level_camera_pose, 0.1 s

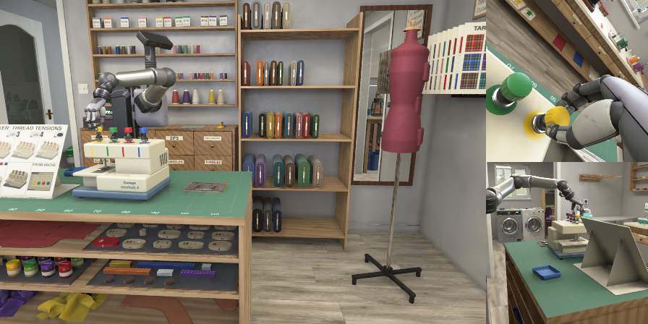R -557 127 1232, 1 100 0, -29 1 -96, 21, tips 13 22 105, 20 56 105, 5 56 106, -8 36 48. Base. Camera 388, 0 21 98, 100 0 0
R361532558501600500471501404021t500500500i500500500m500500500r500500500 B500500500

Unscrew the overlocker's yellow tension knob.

R361532558500600500532500405005t500513496i499493498m500493497
